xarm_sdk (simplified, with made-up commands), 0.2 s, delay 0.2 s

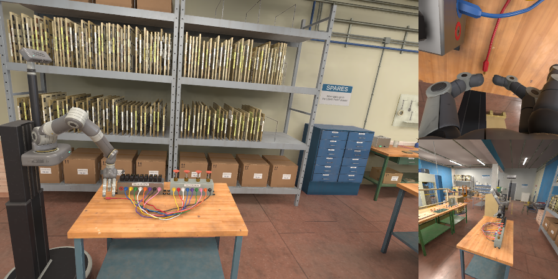R 459 3 83, -4 -6 -100, 19 -98 5, 16, tips 0 -21 158, 30 124 157, 0 19 160, -30 125 157. Base. Camera 862 -1673 925, 18 95 -24, 98 -17 8
arm.set_servo_cartesian([459.0, 2.9, 82.9, 177.2, 3.1, 10.6])
arm.set_gripper_position(89)
arm.move_thumb(0.0, -20.8, 157.5)
arm.move_index(30.3, 124.3, 157.2)
arm.move_middle(0.0, 18.5, 160.0)
arm.move_ring(-30.3, 124.6, 157.0)
base.move(0.0, 0.0, 0.0)

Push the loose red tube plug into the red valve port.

arm.set_servo_cartesian([475.6, 4.2, 17.2, 177.7, 2.9, 10.6])
arm.set_gripper_position(88)
arm.move_thumb(0.0, -20.5, 157.8)
arm.move_index(30.3, 124.4, 157.2)
arm.move_middle(0.0, 19.0, 160.1)
arm.move_ring(-30.3, 124.3, 157.2)
